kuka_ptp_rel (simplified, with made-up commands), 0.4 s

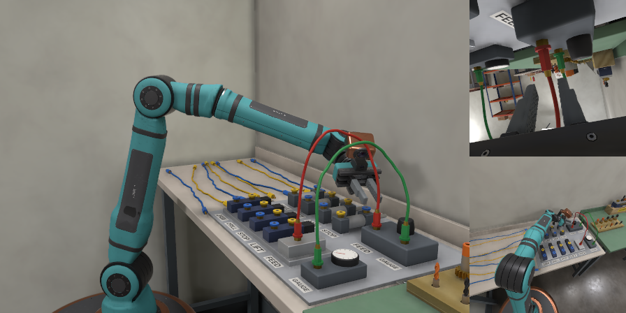R joints 8 9 102 -73 67 103, 755 -297 119, 14 -91 -38, 99 16 -1, 26. Camera 443 -1340 453, -2 98 -21, 100 1 -2

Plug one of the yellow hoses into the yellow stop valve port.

PTP_REL {A1 -5.37, A2 -6.22, A3 3.60, A4 8.89, A5 3.15, A6 -36.85}
